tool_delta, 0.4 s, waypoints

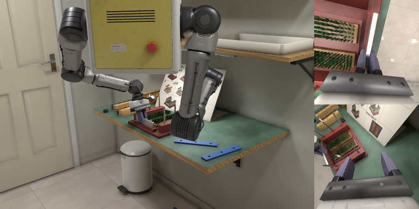R 204 433 1477, -17 64 75, 97 0 22, 70. L -91 580 1528, 21 94 -27, -79 0 -61, 10. Base. Camera 638, -1 31 95, 100 3 0

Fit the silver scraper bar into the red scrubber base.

R500500500 L498499502500502500514 B500500500
